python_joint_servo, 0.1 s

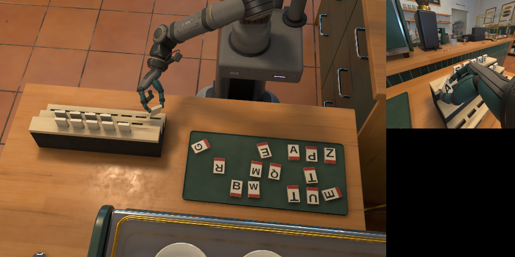R joints -7 39 -72 129 -58 -70 112, 413 -279 152, 67 36 -65, 55 -83 10, 17, tips 12 19 104, 13 60 105, 5 38 52. Torso joints 519. Base. Camera 1171 -79 1334, -51 -6 -86, -10 99 -1
arm.servo_j([-0.117, 0.682, -1.248, 2.250, -1.004, -1.214, 1.961])
arm.gripper.move(0.017)
arm.move_thumb(0.012, 0.019, 0.104)
arm.move_index(0.013, 0.060, 0.105)
arm.move_middle(0.005, 0.038, 0.052)
torso.move(0.519)
base.move(0.000, 0.000, 0.000)

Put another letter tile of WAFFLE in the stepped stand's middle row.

arm.servo_j([-0.007, 0.757, -1.116, 2.220, -0.649, -1.120, 2.006])
arm.gripper.move(0.002)
arm.move_thumb(0.014, 0.044, 0.096)
arm.move_index(0.016, 0.036, 0.097)
